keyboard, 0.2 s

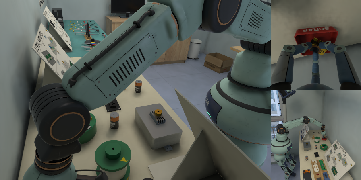R -157 421 181, -20 97 -15, -38 -22 -90, 24, tips 0 -20 145, 16 8 146, -19 10 145. Base. Camera 1287, 3 51 86, 100 -6 0

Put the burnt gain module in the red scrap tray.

> a1 f11 s1 j1 x15
